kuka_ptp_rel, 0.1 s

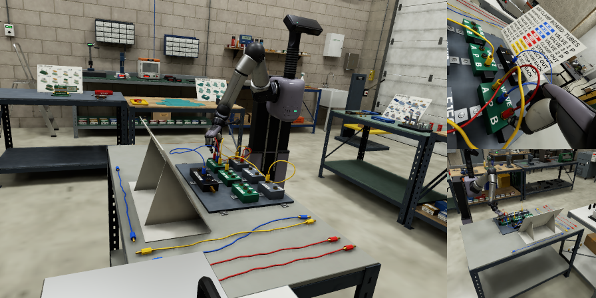R joints 139 21 -55 135 -38 44 48, 278 -440 89, 12 9 -99, 61 -79 0, 11, tips 13 22 104, 13 56 105, 5 36 62, -8 34 54. Torso joints 827. Base. Camera 1590 -775 503, -92 27 -29, 25 96 8

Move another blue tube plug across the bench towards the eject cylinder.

PTP_REL {A1 3.72, A2 -1.26, A3 -3.24, A4 0.43, A5 -4.75, A6 -1.93, A7 2.16}
GRIP(11.1)
SET_thumb({thumb_x -0.1, thumb_y 1.7, thumb_z -0.5})
